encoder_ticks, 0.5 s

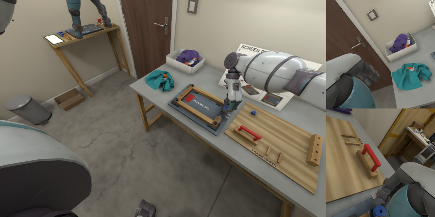R joints 111 18 -102 63 107 -109 -155, 756 -103 70, 0 0 -100, -93 -36 0, 17, tips 22 38 153, 34 76 155, 9 75 154. L joints 37 79 28 119 82 -95 24, 541 517 445, 0 0 -100, -100 0 0, 119, tips 21 13 152, 30 -130 154, 6 -130 154. Torso joints 451. Base. Camera 198 35 601, 55 29 -78, 46 -89 0
3309,2250,884,2768,3268,809,287,17,22,38,153,34,76,155,9,75,154,2464,2952,2361,3404,2982,966,2322,119,21,13,152,30,-130,154,6,-130,154,451,0,0,2048

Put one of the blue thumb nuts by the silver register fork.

3279,2304,938,2749,3401,919,620,2,24,50,150,32,67,152,9,71,153,2465,2953,2361,3405,2982,966,2323,119,21,13,152,30,-130,154,6,-130,154,451,0,0,2048
